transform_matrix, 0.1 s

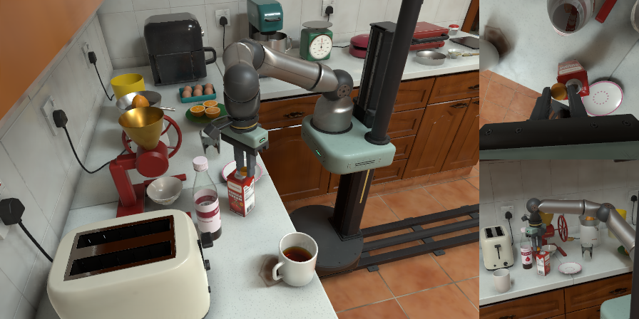R 481 383 163, 0 1 -100, 54 -84 -1, 26. Camera 610 975 635, -15 -79 -59, -97 22 -5
matrix: 0.843 0.538 -0.003 0.481 0.538 -0.843 0.005 0.383 0.001 -0.006 -1.000 0.163; gripper: 0.026

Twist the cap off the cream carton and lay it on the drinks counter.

matrix: 0.754 0.656 -0.003 0.471 0.656 -0.754 0.005 0.409 0.001 -0.006 -1.000 0.163; gripper: 0.000
